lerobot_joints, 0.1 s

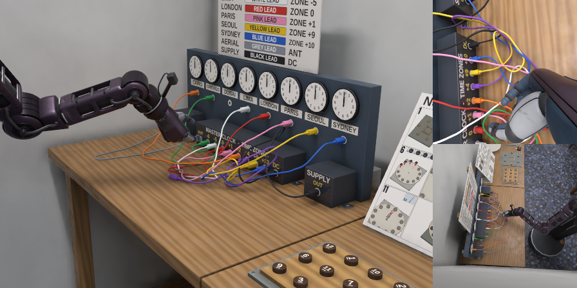R joints 37 5 75 97 -19 -69 105, 388 -598 126, 81 -50 -31, -51 -33 -80, 17, tips 12 19 104, 13 60 105, 5 36 62, -8 34 55, -18 33 50. Torso joints 721. Base. Camera -870 -692 492, 95 3 -31, 3 -100 0
{"j1.pos": 37.3, "j2.pos": 4.6, "j3.pos": 75.3, "j4.pos": 97.4, "j5.pos": -18.8, "j6.pos": -68.9, "j7.pos": 105.4, "grip.pos": 21, "thumb_x.pos": 12.4, "thumb_y.pos": 18.9, "thumb_z.pos": 104.5, "index_x.pos": 12.6, "index_y.pos": 59.9, "index_z.pos": 105.4, "middle_x.pos": 5.2, "middle_y.pos": 36.1, "middle_z.pos": 61.8, "ring_x.pos": -8.1, "ring_y.pos": 33.7, "ring_z.pos": 55.3, "little_x.pos": -17.5, "little_y.pos": 32.8, "little_z.pos": 49.7, "t1.pos": 721.1, "forward.pos": 0.0, "left.pos": 0.0, "turn_left.pos": 0.0}

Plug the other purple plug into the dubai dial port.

{"j1.pos": 27.5, "j2.pos": 9.1, "j3.pos": 71.3, "j4.pos": 94.5, "j5.pos": 2.4, "j6.pos": -71.6, "j7.pos": 89.6, "grip.pos": 21, "thumb_x.pos": 12.5, "thumb_y.pos": 18.8, "thumb_z.pos": 104.5, "index_x.pos": 12.5, "index_y.pos": 59.6, "index_z.pos": 105.4, "middle_x.pos": 5.1, "middle_y.pos": 36.4, "middle_z.pos": 61.4, "ring_x.pos": -8.2, "ring_y.pos": 34.5, "ring_z.pos": 54.8, "little_x.pos": -17.3, "little_y.pos": 32.8, "little_z.pos": 49.7, "t1.pos": 721.3, "forward.pos": -0.3, "left.pos": 0.1, "turn_left.pos": 0.0}
